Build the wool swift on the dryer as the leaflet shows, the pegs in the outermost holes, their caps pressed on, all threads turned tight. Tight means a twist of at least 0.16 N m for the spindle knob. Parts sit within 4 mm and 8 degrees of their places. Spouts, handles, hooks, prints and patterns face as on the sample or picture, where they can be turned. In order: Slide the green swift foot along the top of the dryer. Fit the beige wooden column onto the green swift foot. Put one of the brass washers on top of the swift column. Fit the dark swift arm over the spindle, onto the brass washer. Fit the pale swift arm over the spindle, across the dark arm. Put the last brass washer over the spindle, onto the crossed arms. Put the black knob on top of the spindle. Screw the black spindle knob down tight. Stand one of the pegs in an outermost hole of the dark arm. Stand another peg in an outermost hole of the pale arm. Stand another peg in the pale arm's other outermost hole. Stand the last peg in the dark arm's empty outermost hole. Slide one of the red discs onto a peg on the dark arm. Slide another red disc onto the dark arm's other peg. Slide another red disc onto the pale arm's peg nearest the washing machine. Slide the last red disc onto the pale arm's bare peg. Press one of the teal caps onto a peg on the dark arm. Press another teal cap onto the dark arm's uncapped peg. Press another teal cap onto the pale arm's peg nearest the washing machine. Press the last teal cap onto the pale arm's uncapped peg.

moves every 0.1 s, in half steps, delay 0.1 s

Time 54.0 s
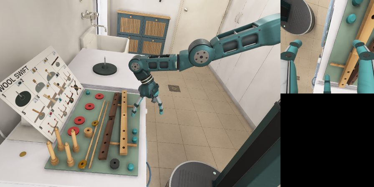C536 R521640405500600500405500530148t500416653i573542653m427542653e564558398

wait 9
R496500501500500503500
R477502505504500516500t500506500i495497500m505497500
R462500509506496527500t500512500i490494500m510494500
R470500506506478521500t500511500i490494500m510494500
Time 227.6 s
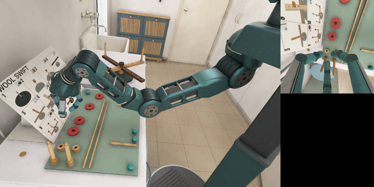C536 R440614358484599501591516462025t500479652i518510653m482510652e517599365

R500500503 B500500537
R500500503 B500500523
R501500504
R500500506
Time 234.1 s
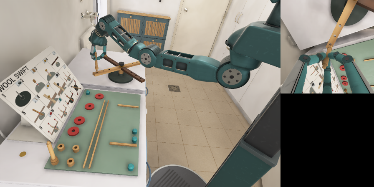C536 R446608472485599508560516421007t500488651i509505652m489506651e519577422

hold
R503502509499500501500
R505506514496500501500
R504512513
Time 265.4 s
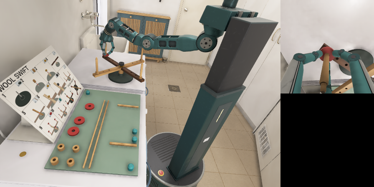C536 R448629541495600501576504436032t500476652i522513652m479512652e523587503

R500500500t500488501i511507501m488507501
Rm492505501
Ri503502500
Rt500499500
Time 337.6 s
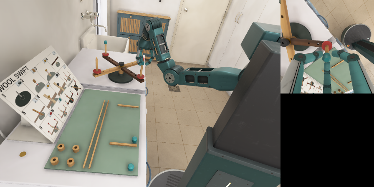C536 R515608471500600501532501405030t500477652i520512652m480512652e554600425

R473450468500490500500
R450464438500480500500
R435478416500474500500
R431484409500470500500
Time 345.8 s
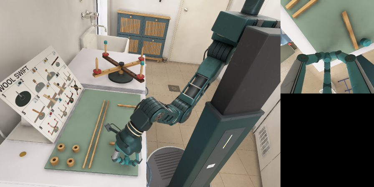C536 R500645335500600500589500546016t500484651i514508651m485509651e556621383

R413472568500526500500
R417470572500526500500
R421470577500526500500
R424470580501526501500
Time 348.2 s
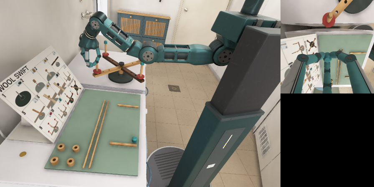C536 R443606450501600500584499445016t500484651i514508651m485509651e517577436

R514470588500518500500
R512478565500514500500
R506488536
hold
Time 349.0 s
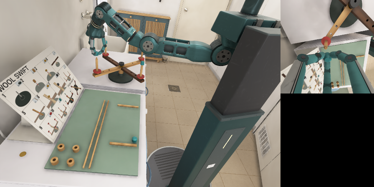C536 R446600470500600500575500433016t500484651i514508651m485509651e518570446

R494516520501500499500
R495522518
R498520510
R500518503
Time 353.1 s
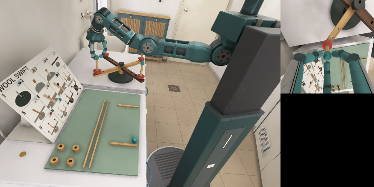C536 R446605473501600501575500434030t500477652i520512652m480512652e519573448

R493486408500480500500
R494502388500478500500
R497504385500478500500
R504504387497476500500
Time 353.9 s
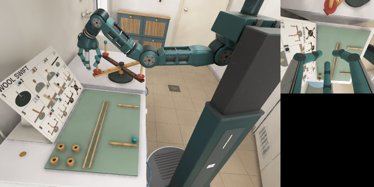C536 R446602432500600500591500459033t500476652i522513653m479512653e518580427

R529500391499476499500
R537498394499474499500
R542500395499474499500
R547500398499474499500
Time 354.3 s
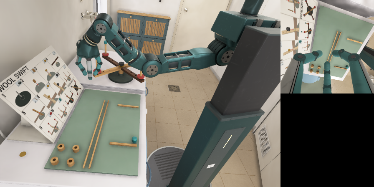C536 R453602409500600500597500476033t500476652i522513653m479512653e520585416

R550500401499474499500
R557500403500474500500
R561502407500474500500
R568508412500474500500
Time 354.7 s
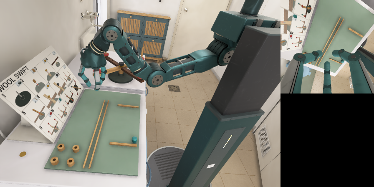C536 R463602389500600500600500494033t500476652i522513653m479512653e524591404

R571518417499472499500
R572536427499474499500
R571552439499476499500
R571570453501480499500
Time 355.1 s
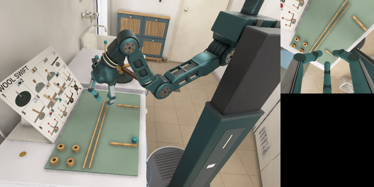C536 R478607373500600500599500513033t500476652i522513653m479512653e531599395

R569578465500482500500
R569584474500484500500
R571584482499486499500
R574582488500486497500
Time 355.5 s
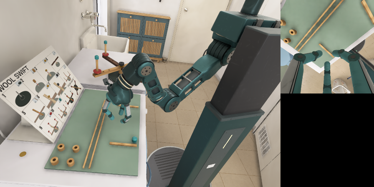C536 R492624365500600500597500525033t500476652i522513653m479512653e543615392

R575576493500486500500
R568562497500488500500
R552544500500490500500
R531524501
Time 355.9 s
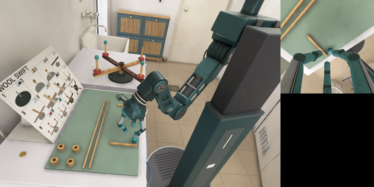C536 R506638364499600500594501534033t500476652i522513653m479512653e557629395

R511510500
hold
hold
hold
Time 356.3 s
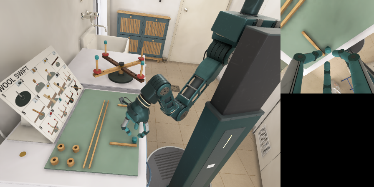C536 R509640364500600500593500536033t500476652i522513653m479512653e560632397

hold
R504530502
R506558503t500503500i497498500m503498500
R506564503t500505500i495497500m505497500
R503548500t500505500
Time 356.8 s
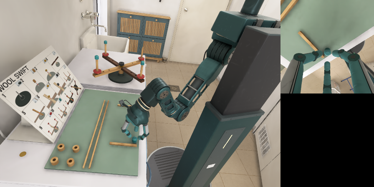C536 R510646364500600500593500536032t500476652i521512653m479512653e563635399

R501526499t500505500i495497500m505497500
R500510500t500505500i495497500m505497500
Rt500501500i499499500m501499500
Rt500512494i484491490m516491490
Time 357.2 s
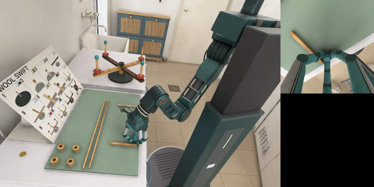C536 R510652364500600500593500535021t500482653i517510653m484509654e566638401

Rt500524485i470482477m531482476
Rt500532478i461478465m539478465
Ri462478467
hold
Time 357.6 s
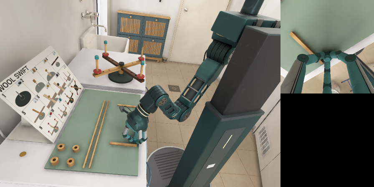C536 R510652365500600500593500535017t500484651i515508652m485508652e566638401

R500496500t500530480i463479467
R499480499
R491460503500502500500
R463442510500508500500
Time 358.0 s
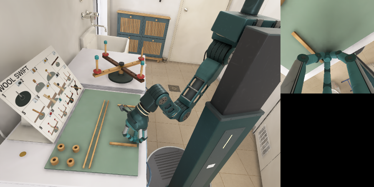C536 R510649364500600500594500535016t500484651i515508651m485509652e565637401

R433432522501516499500
R415428533501520499500
R414426540500520500500
R419424546500520500500
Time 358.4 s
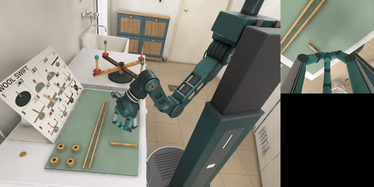C536 R496636369501600501597499525016t500484651i515508651m485508652e553628397

R425420549500520500500
R432418553501520501500
R437418556500520503500
R443418562500520500500
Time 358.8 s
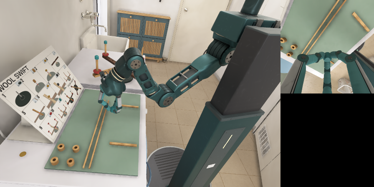C536 R481619380501600501599499511016t500484651i515508651m485508652e538614399

R448416568500520500500
R454420576501522501500
R461430584501522501500
R467448597500524500500
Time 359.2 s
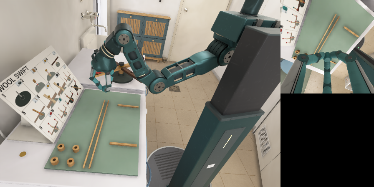C536 R471603394501600501600499496016t500484651i515508651m485508652e528599404

R474466607499526501500
R482484615500530500500
R488492618500530500500
R493496619500528500500
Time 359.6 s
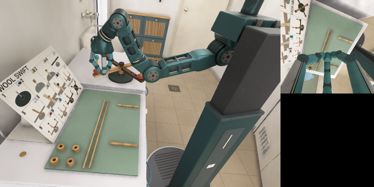C536 R466597416501600500597499477016t500484651i515508651m485508652e522592416

R499498619501528501500
R506500618501528501500
R510500619501530501500
R515498618501530499500
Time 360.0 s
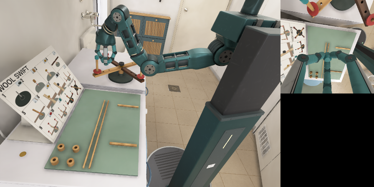C536 R466597441500600500591500458016t500484651i515508651m485508652e521592430

R519498617501528499500
R526498615500528500500
R532498616500528500500
R537498613500530500500
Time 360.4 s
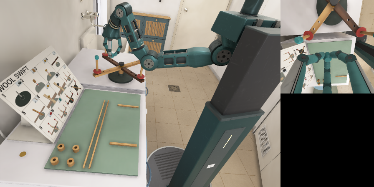C536 R470596465500600500580499440016t500484651i515508651m485508652e522592444

R540498610503530500500
R545500609503528500500i462480467
R549500608500528500500i462480467
R553502606500528500500i462480467m538478465
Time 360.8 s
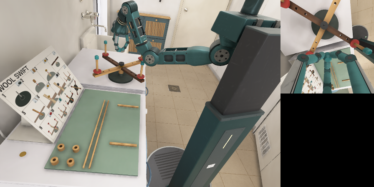C536 R479596487500600500566500425016t500484651i515508651m485508652e526592458

R556502607500530500500i462480467
R560506602501528499500i462480467
R563506600501528499500i462480468
R566508597501528501500i462480468
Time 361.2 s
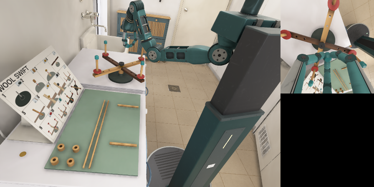C536 R491597509501600500549499413016t500484651i515508651m485508652e532592471

R569508594501528501500i462480467
R576510593500528500500i462480467
R578510586501528499500i462480467
R568508570501524499500i462480468
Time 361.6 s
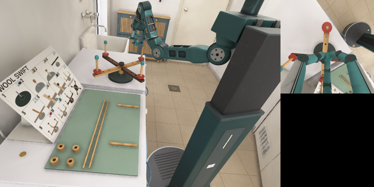C536 R506599528500600499531499405016t500484651i515508651m485508652e541592482

R554506551500518500500i462480468
R529502528500510500500i462480467
R510500510i462480467
Ri462480467
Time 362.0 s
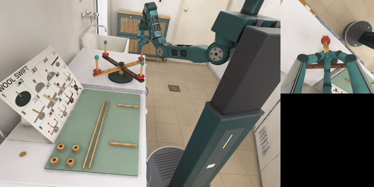C536 R515600537500600500520500402016t500484651i515508651m485508652e547593489

Ri462480467
Ri462480467
Ri462480467
R504506507i462480467
R511516520499500499500i462480467
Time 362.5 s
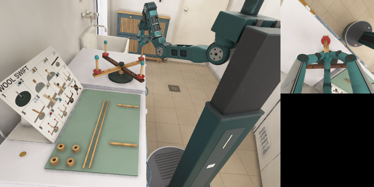C536 R515600537500600500520500402016t500484651i515508651m485508652e547593489

R513524526i462480467
R511524520i462480467
R505522509i462480467
R501518501i462480467
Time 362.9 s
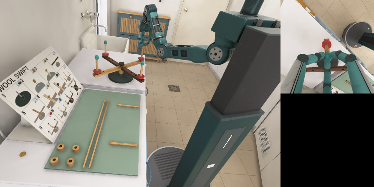C536 R517604541501600499520499402016t500484651i515508651m485508652e549594490

R500514500i462480467
R500514500i462481467
R500512500i462481467
R500510500i462481467
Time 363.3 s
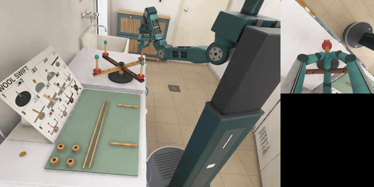C536 R517607541501600499520499402016t500484651i515508651m485508652e550597490

Rt500529481i462481468
Ri462481468
Ri462481467
Ri462481467
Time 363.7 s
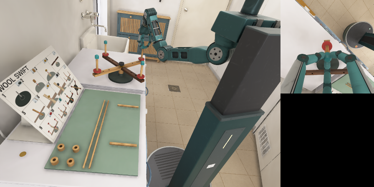C536 R517608541501600499520499402016t500484651i515508651m485508652e550598489

Ri462481468
R503506503i462481468
R507516504i462481467
R508526506i462481467
R507534504i462481468
R504534502i462481468m538479466
